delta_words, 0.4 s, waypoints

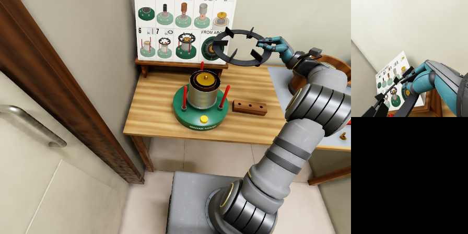R 310 342 547, -98 2 18, 18 -14 97, 0, tips 12 33 104, 18 43 106, 6 43 104. Base. Head 6 56. Camera 1364, 0 83 55, 100 0 0

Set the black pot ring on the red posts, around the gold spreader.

R left 115 down 10 near 30 ccw 24t508541469i496468478m499488493 B500500500 E500500
